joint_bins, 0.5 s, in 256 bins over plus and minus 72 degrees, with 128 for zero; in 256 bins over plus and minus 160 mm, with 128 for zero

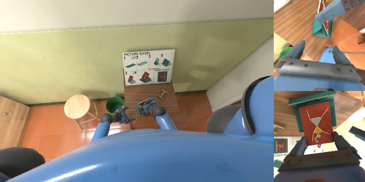R joints -12 -26 108 8 -43 -12, 393 -127 863, 60 22 -77, -35 94 0, 89. L joints -21 -19 96 40 -53 113, 336 -4 833, 24 -64 -73, -94 -35 0, 94. Torso joints 796. Base. Camera 91 -12 1701, 44 -8 -89, -19 -98 0

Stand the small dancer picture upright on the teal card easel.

129 128 124 129 132 126 228 128 128 128 128 128 128 255 128 128 128 128
